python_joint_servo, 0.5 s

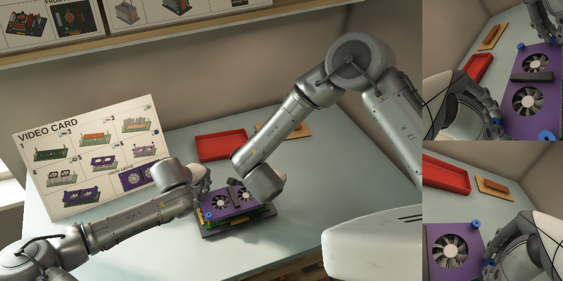R joints 116 22 -127 106 -99 64 -30, 528 -84 904, 0 0 -100, 71 -70 0, 7, tips 17 39 133, 25 63 135, 6 62 134, -11 46 60. L joints 59 55 -73 120 49 -52 41, 601 101 904, -1 1 -100, -71 71 1, 6, tips 17 -40 133, 26 -63 135, 6 -62 135, -11 -46 60. Torso joints 730. Base. Camera 33 224 1734, 67 -19 -72, -31 -95 -3
right.servo_j([2.022, 0.385, -2.222, 1.856, -1.735, 1.115, -0.520])
right.gripper.move(0.007)
right.move_thumb(0.017, 0.039, 0.133)
right.move_index(0.025, 0.063, 0.135)
right.move_middle(0.006, 0.062, 0.134)
right.move_ring(-0.011, 0.046, 0.060)
left.servo_j([1.036, 0.963, -1.278, 2.088, 0.853, -0.913, 0.708])
left.gripper.move(0.006)
left.move_thumb(0.017, -0.040, 0.133)
left.move_index(0.026, -0.063, 0.135)
left.move_middle(0.006, -0.062, 0.135)
left.move_ring(-0.011, -0.046, 0.060)
torso.move(0.730)
base.move(0.000, 0.000, 0.000)

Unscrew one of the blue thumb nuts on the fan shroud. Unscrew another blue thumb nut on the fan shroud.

right.servo_j([1.963, 0.687, -2.203, 2.112, -2.494, 0.714, -1.136])
right.gripper.move(0.000)
right.move_thumb(0.017, 0.044, 0.132)
right.move_index(0.025, 0.060, 0.134)
right.move_middle(0.006, 0.060, 0.133)
left.servo_j([0.947, 0.646, -1.184, 2.075, 0.486, -1.834, 1.791])
left.gripper.move(0.000)
left.move_thumb(0.017, -0.043, 0.132)
left.move_index(0.025, -0.060, 0.135)
left.move_middle(0.006, -0.060, 0.135)
